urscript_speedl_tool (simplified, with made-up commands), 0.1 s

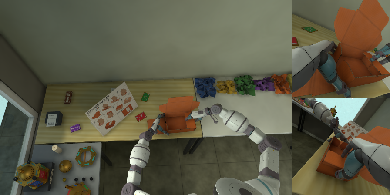R 365 1697 687, -29 96 -1, -96 -29 2, 42, tips 21 14 153, 22 97 155, 9 56 78. L 161 1750 668, 85 51 10, 11 1 -99, 119, tips 19 30 142, 29 -152 137, 6 -146 145. Base. Camera 2578, -1 88 47, 100 1 0

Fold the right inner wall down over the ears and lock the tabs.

right: speedl(in_tool([-0.001, 0.011, -0.001, -0.05, -0.02, -0.01]), a=5)
right: rq_move(200)
right: set_thumb([-0.004, -0.032, 0.001])
right: set_index([-0.005, 0.033, 0.001])
right: set_middle([0.000, 0.000, 0.000])
left: speedl(in_tool([0.000, 0.000, 0.000, 0.00, 0.00, 0.00]), a=5)
left: rq_move(0)
left: set_thumb([0.000, 0.000, 0.000])
left: set_index([0.000, 0.000, 0.000])
left: set_middle([0.000, 0.000, 0.000])
set_base([0.000, 0.000, 0.00])
